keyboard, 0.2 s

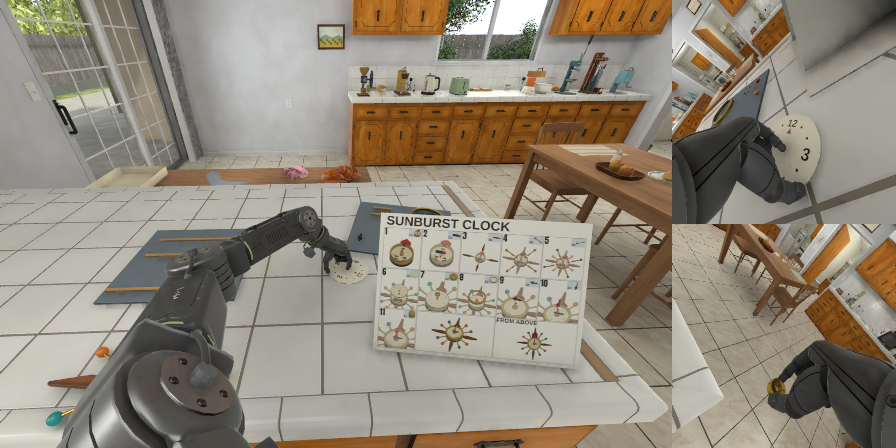R 645 463 223, 0 100 0, 91 0 40, 8, tips 14 26 104, 13 55 106, 5 38 53, -9 36 47, -18 35 42. L 4 558 622, -1 100 2, -97 0 -25, 30, tips 13 -10 105, 12 -70 106, 5 -37 59, -8 -34 53, -18 -33 47. Base. Head 48 33. Camera 570, 0 54 84, 100 0 0

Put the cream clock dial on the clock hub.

R> x8 L> a6 f1 s6 x4 thumb 0 -2 0 ring -1 -1 -1
